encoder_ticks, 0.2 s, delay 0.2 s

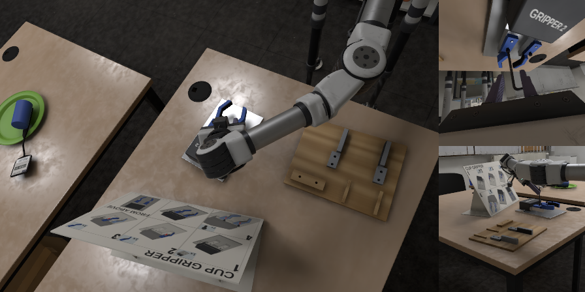R joints 2 87 81 48 55 111 -76, 709 -334 128, -68 -19 -70, 28 -96 -1, 34. Torso joints 528. Camera 1023 -122 821, -32 -28 -90, -25 94 -21
2065,3032,2967,2592,2678,3314,1188,34,528

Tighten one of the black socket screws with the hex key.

2073,3059,2965,2554,2682,3326,1188,34,528
